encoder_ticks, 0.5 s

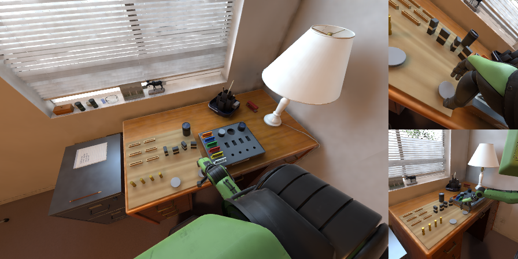R joints -22 10 110 -51 15, 357 -218 48, 0 -1 -100, 99 -14 0, 61, tips 15 9 125, 24 85 125, 6 85 125, -10 40 66. Torso joints 824. Base. Head -28 52. Camera 117 -36 812, 54 -29 -79, -47 -88 0
1793,2162,3297,1469,2218,61,15,9,125,24,85,125,6,85,125,-10,40,66,824,0,0,2048,1730,2639

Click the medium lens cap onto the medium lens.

1798,2152,3251,1511,2212,51,15,14,125,24,80,125,6,80,125,-10,40,65,824,0,0,2048,1732,2639
